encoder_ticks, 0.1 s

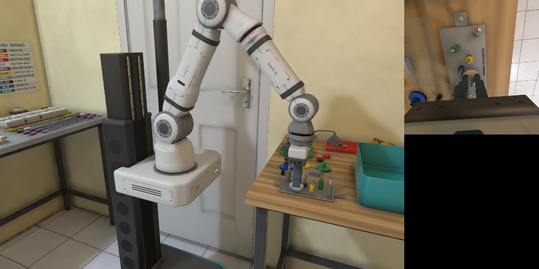R joints 2 20 121 0 39 -3, 494 -15 849, -1 0 -100, 1 -100 0, 14. Torso joints 405. Base. Camera 594 -821 1236, -44 85 -29, 89 45 -2
2072,2279,3424,2053,2494,2011,14,405,0,0,2048

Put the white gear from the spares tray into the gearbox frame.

2072,2278,3425,2053,2493,2011,24,405,0,0,2048
